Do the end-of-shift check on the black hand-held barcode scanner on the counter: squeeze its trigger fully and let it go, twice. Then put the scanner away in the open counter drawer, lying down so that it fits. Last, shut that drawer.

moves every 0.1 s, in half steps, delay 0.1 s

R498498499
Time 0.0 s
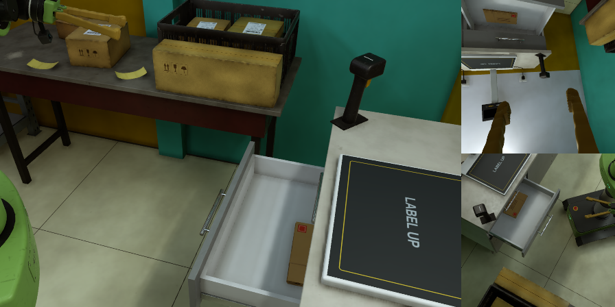C537 R436588489596528507490509599096e370473391

R502502501501500503500
R512510503503500508500
R530520508506502516500
R548532515511502528500
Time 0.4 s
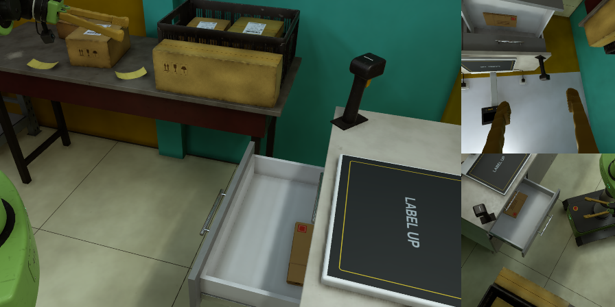C537 R438590490595531507490507599096e371473391

R566540521517504537500
R579540521526504544500
R587536522531506546500
R588522520535508543500
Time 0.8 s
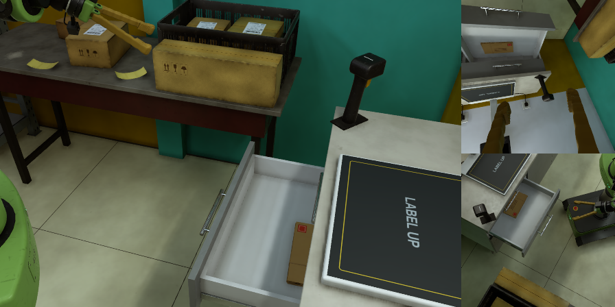C537 R454598494583554510494491599096e373472387

R592512520538510541500
R600502522533512532500
R612498526525518526500
R620498532509522518500
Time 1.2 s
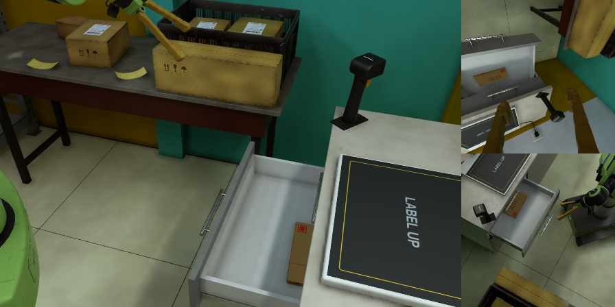C537 R475601499567572518508468594096e375472385

R622502533495526511500
R617508530483526503500
R609514528474526499500
R603516526470526499500
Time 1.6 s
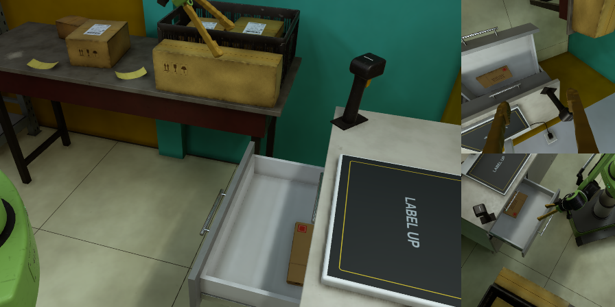C537 R500603505564577503527474593096e387475401

R597522520471526499500
R592524516472528498500
R586526511472528498500
R580528510472528498500
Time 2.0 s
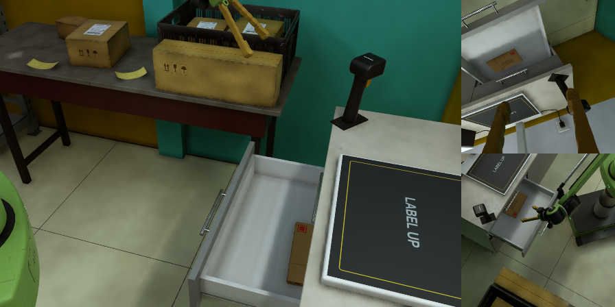C537 R520608509561575475545493589096e404486423

R575528505475528497500
R574528507476524495500
R575528510477522493500
R573528511478520491500
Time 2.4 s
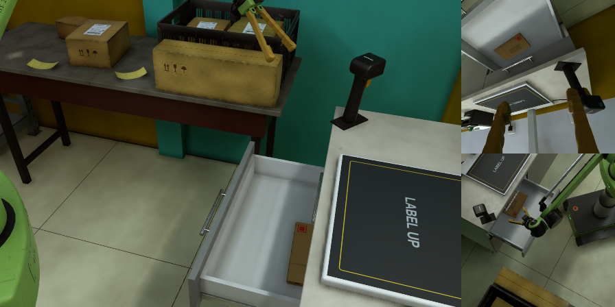C537 R537615511555567451561507579096e419502441

R575526514478518490500
R576522517480512486500
R580520519481510484500
R581520521480506481500
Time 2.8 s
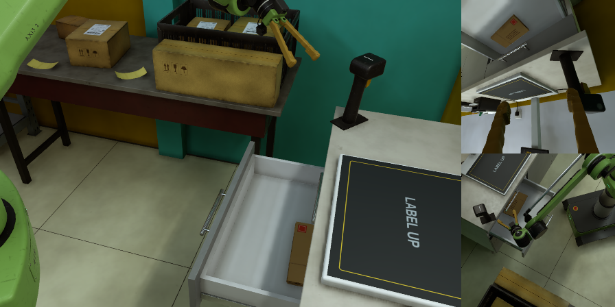C537 R553621514553554435571513569096e433522455

R582520524480502481500
R579516525481498480500
R573514520484498479500
R569516518483498481500
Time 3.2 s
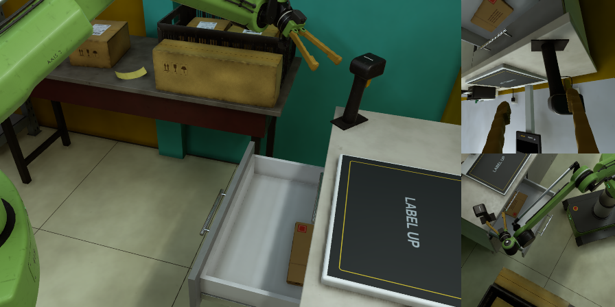C537 R570625519557538427575513565096e443545464

R557514515484496483500
R539508510486496487500
R522502506492498489500
R510502503
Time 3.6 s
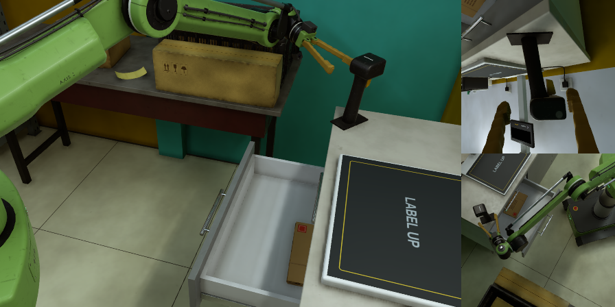C537 R581628521561524424576512564096e450566468

hold
hold
hold
hold
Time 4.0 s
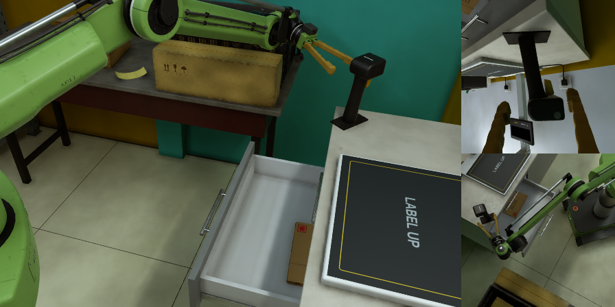C537 R582629521561522424576512565096e450568469

hold
R499496502
hold
R497496501
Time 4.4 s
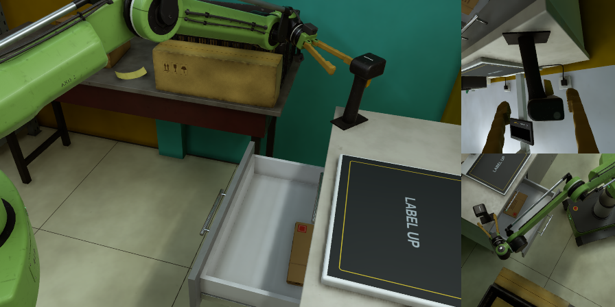C537 R582629521561522424575512565096e450568469

hold
hold
R507506495
R515516487
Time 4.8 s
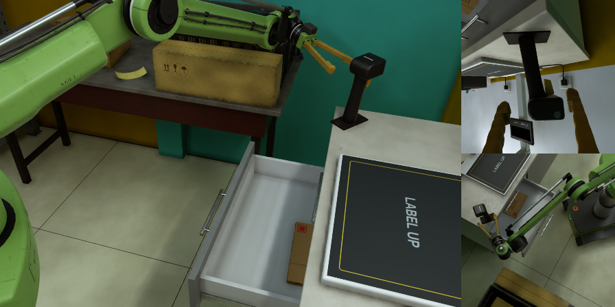C537 R582629521562522424575512565096e450568469

R522526477
R528530469500500500491
R530522466
R531514464502500501483
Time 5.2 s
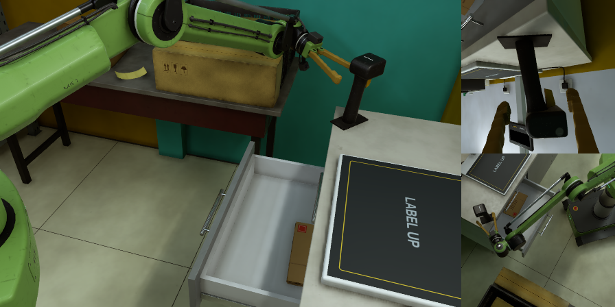C537 R587635516561522424575512565096e453571467

R528510465
R527508467500500500486
R522506473
R513502482
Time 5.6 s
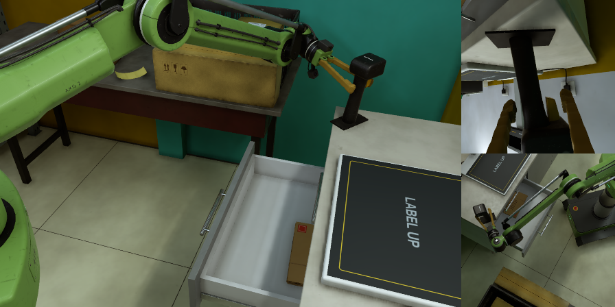C537 R593637509561522424576512564076e456571464

hold
hold
R500498500
hold
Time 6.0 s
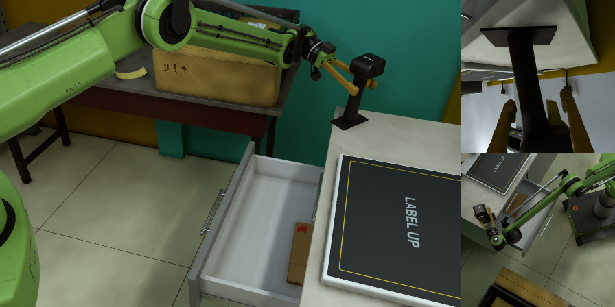C537 R594638507561522424576512564076e457571463

hold
hold
R499498502500500500470
hold
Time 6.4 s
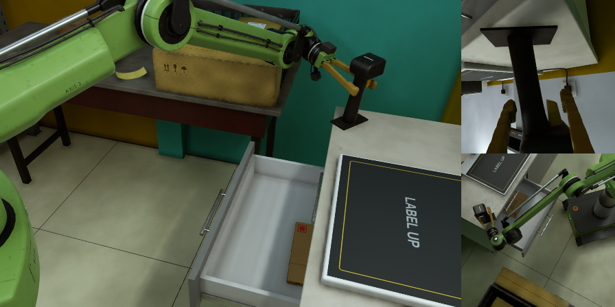C537 R594638507561522424576512564076e457571463

hold
R500496500
hold
hold
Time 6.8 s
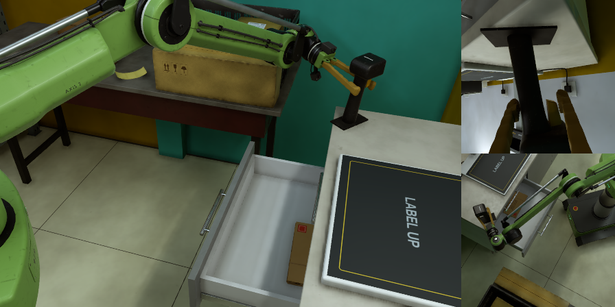C537 R594638507561522424576512564060e457571463

hold
hold
hold
hold
R500498500500500500490
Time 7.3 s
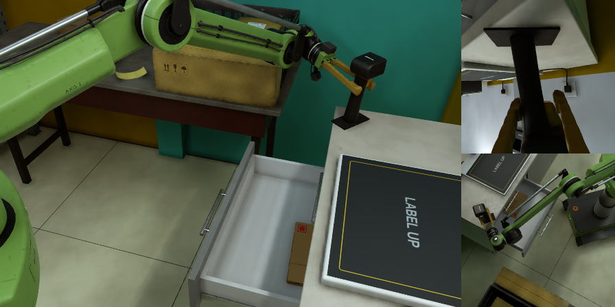C537 R594638507561522424575512564053e457571463

hold
hold
hold
hold
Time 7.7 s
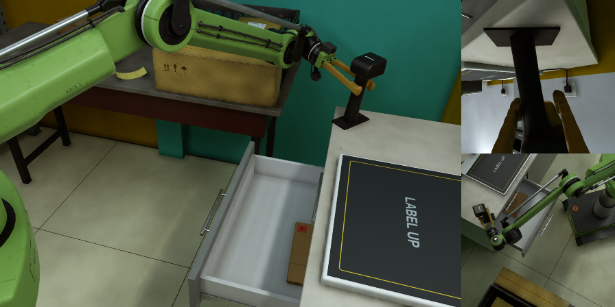C537 R594638507561522424576513564052e457571463

hold
R500498500501500498515
hold
hold
R497496501
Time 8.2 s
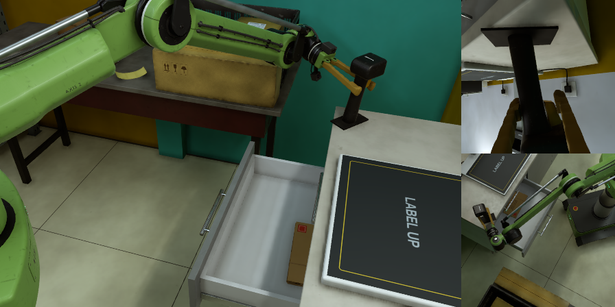C537 R594638507561522424576512564058e457571463

hold
hold
R500498500502500501479
hold
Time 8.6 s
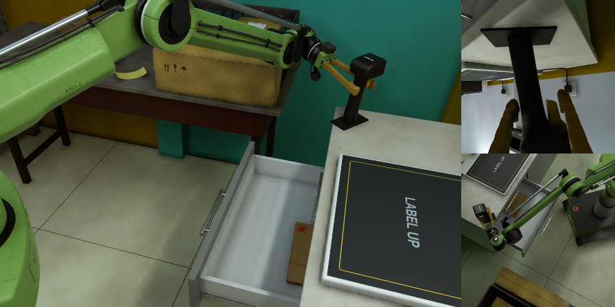C537 R594638507561522424576512564067e457571463

R500496500500500500500
hold
hold
hold
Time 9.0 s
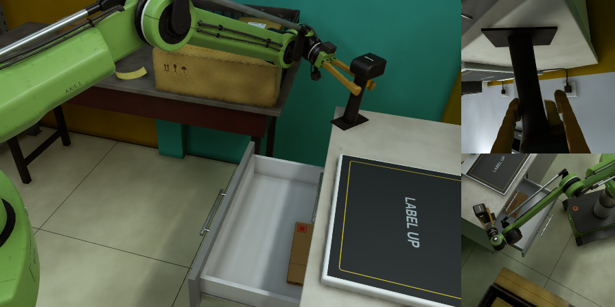C537 R594638507561523424576512564055e457571463

hold
hold
hold
R500498500500500500490
hold
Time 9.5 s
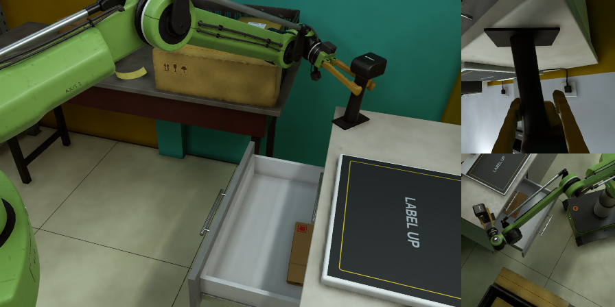C537 R594638507561523424576512564052e457571463

hold
hold
hold
R499498502501500498519
hold
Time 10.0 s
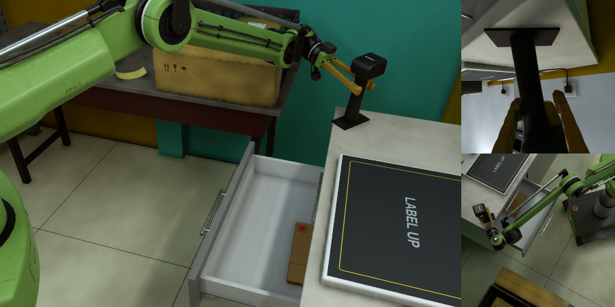C537 R594638507561523424576512564052e457571463

hold
R500496500
hold
hold
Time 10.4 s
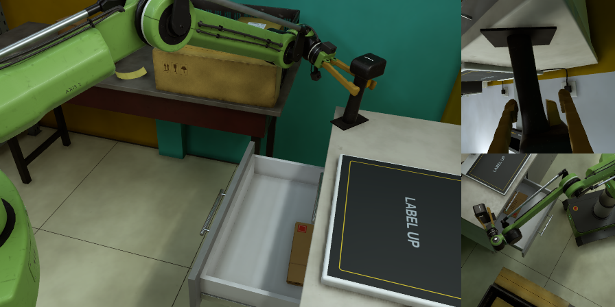C537 R594638507561522424576512564071e457571463

hold
hold
R496510500503500504500
R494522499506500505500
R490532497510500507500
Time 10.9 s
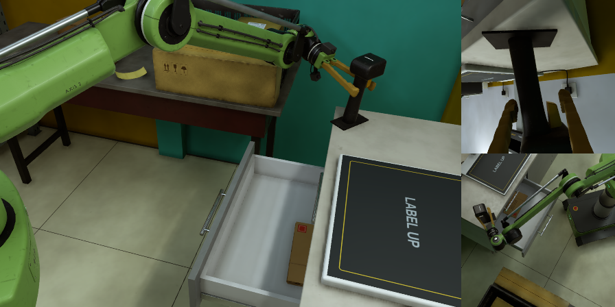C537 R594639507561524424575512564071e457571463

R487536496511502510485
R485528495511502510500
R487516496508500506500
R490506497
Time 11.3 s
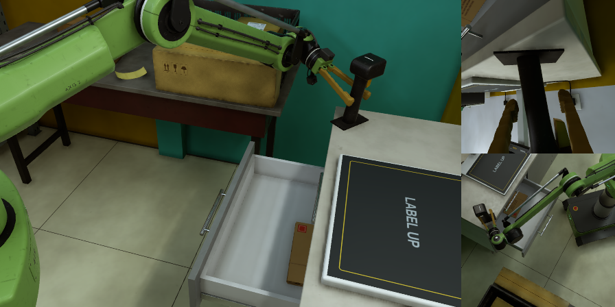C537 R591646506559533426575512565067e457569462

hold
hold
R498496499500502500460
R498498499500500500460
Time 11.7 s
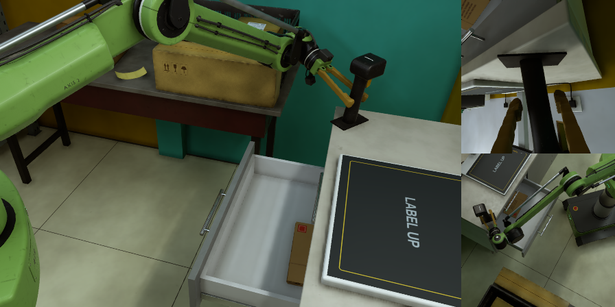C537 R590647506559534426575512565055e457567462

R500498500500500500460
R500496500500500500460
R500498500500500500464
hold
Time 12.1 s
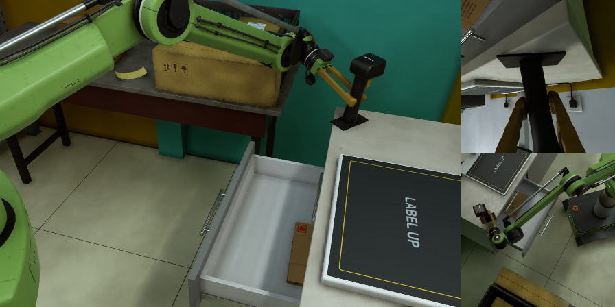C537 R590647506558534426575512565034e457567462

hold
hold
R500498500
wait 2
R500492500
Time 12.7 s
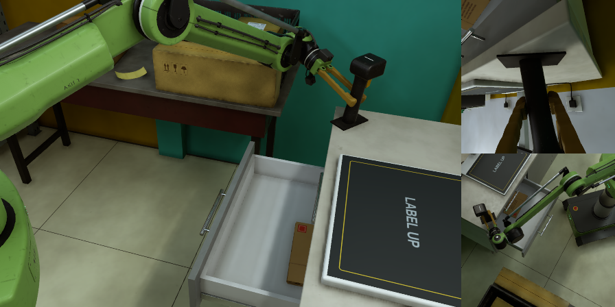C537 R590647506558534426575512565034e457567462

R500484500
R498468499502500501500
R496456498504500500500
R488452497510500498500
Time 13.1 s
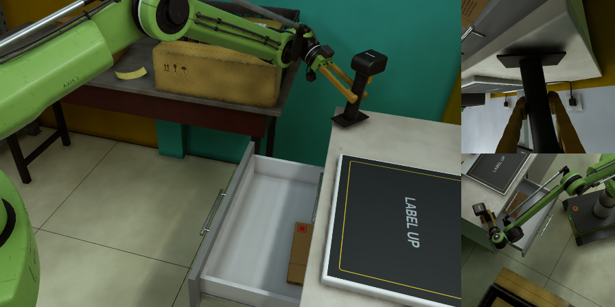C537 R590643506558535427575512565034e456565462

R478456494517502497500
R464472491530504499500
R456488490540506500500
R448504488549508499500
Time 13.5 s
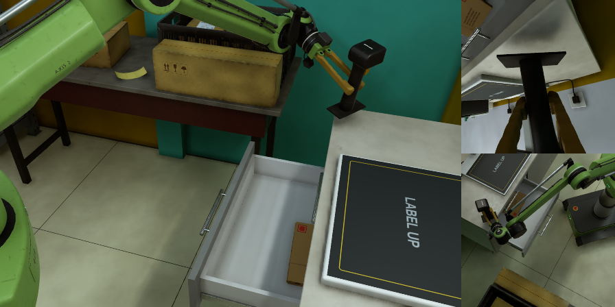C537 R585636504558545432576500565034e453550458

R442514487555510500500
R440518486557514501500
R440518486555518502500
R442518487554522504500
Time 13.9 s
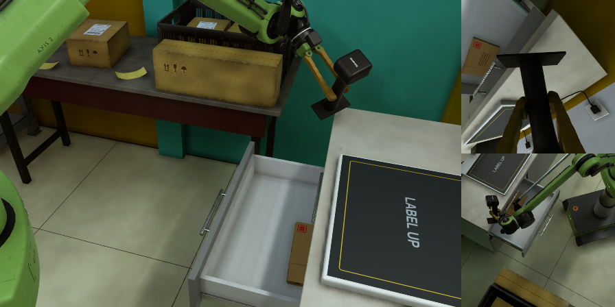C537 R574640502553568450581476553034e446529449

R443518490553524506500
R444518488552526507500
R444520486550526507500
R444522488549528508500
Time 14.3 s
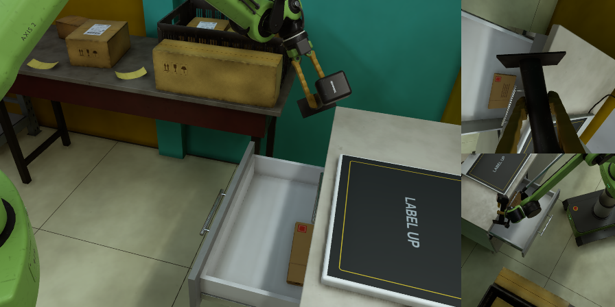C537 R562644500544585471589463526034e441515440

R445522489549530508500
R448524488547532509500
R448524488544532510500
R450524489543534512500
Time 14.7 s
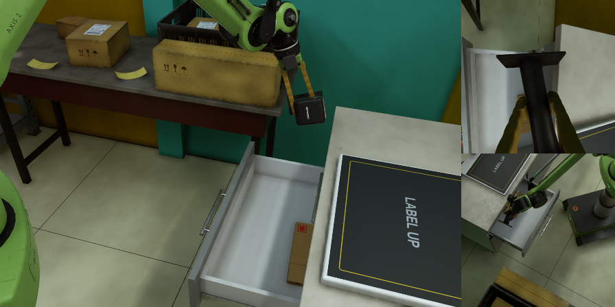C537 R551650498536593493593464493033e437506431

R452524490542534514500
R456520490538530514500
R464516491531524510500
R474510494521516508500
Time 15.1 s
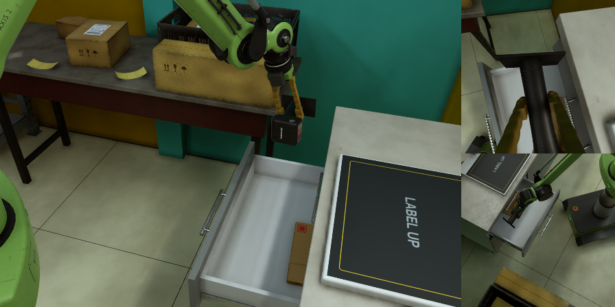C537 R542655496529595514590478463033e436501424

R485506495513510506500
hold
R496498498
hold
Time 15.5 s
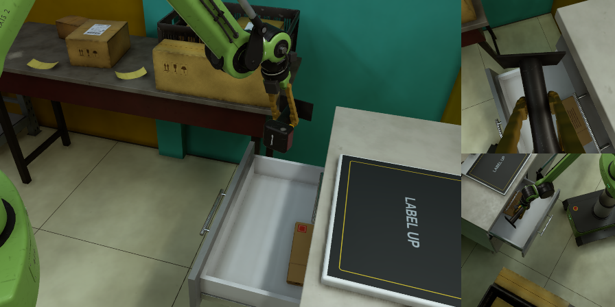C537 R539657495526594520588485455033e436501422

hold
hold
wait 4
R496496494
R495496491498502499500
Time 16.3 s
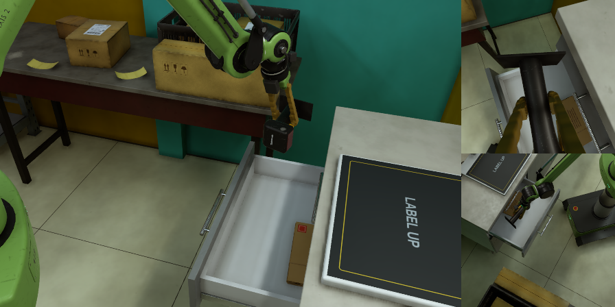C537 R539657495526594520588485456033e436501422

R496496489
R497498492
R496498494
R497496496
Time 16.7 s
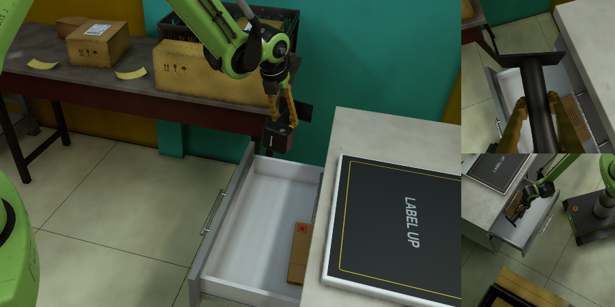C537 R539657493527594519588484455033e436500422

hold
hold
hold
R498502499
R498510499e526538515
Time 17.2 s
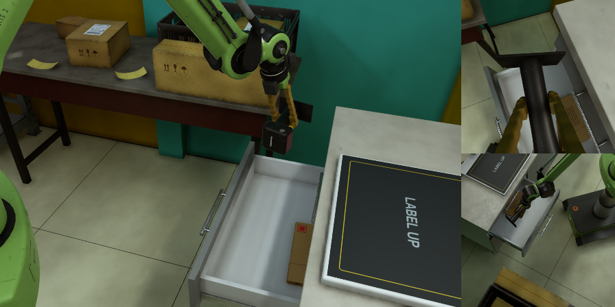C537 R539657493527594519588484455033e436500422

R498518499e524548514
R498526499e523556513
R498532499e526562515
R498542499e525568517
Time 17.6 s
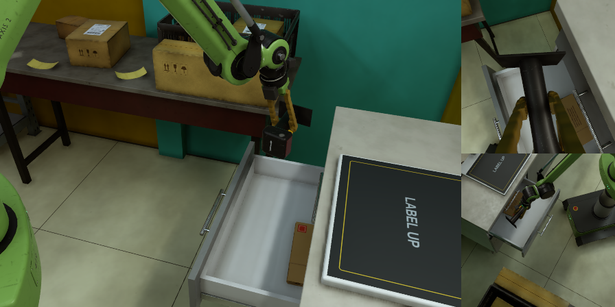C537 R539661493527594519588484455033e436504422

R498546499e529572518
R498546499e527572518
R498546499e527572518
R498540499e524568514
